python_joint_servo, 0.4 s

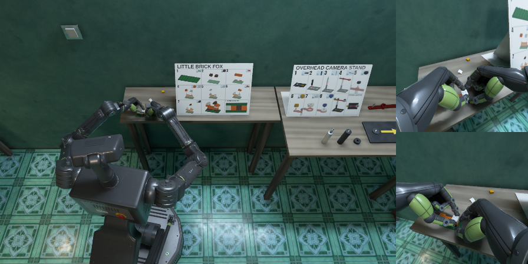R joints 54 18 -46 92 52 -64 55, 555 50 794, -11 64 -76, 98 18 0, 6, tips 16 32 124, 16 63 125, 6 43 71, -10 40 63, -21 39 56. L joints 51 32 -40 107 45 -72 67, 556 70 817, 9 -59 -80, -99 -9 -4, 4, tips 16 -32 124, 16 -58 126, 6 -45 63, -10 -43 56, -22 -42 51. Torso joints 221. Base. Camera -354 -431 2108, 54 10 -84, 19 -98 0
right.servo_j([0.941, 0.308, -0.796, 1.605, 0.913, -1.121, 0.959])
right.gripper.move(0.006)
right.move_thumb(0.016, 0.032, 0.124)
right.move_index(0.016, 0.063, 0.125)
right.move_middle(0.006, 0.043, 0.071)
right.move_ring(-0.010, 0.040, 0.063)
right.move_little(-0.021, 0.039, 0.056)
left.servo_j([0.883, 0.559, -0.690, 1.873, 0.785, -1.262, 1.172])
left.gripper.move(0.004)
left.move_thumb(0.016, -0.032, 0.124)
left.move_index(0.016, -0.058, 0.126)
left.move_middle(0.006, -0.045, 0.063)
left.move_ring(-0.010, -0.043, 0.056)
left.move_little(-0.022, -0.042, 0.051)
torso.move(0.221)
base.move(0.000, 0.000, 0.000)

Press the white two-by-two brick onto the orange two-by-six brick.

right.servo_j([0.939, 0.308, -0.798, 1.604, 0.911, -1.123, 0.959])
right.move_thumb(0.015, 0.031, 0.124)
right.move_index(0.015, 0.062, 0.125)
right.move_middle(0.006, 0.043, 0.069)
right.move_ring(-0.010, 0.041, 0.061)
right.move_little(-0.021, 0.040, 0.054)
left.servo_j([0.880, 0.558, -0.692, 1.881, 0.781, -1.266, 1.177])
left.gripper.move(0.000)
left.move_thumb(0.016, -0.045, 0.120)
left.move_index(0.018, -0.044, 0.121)
left.move_little(-0.021, -0.042, 0.051)
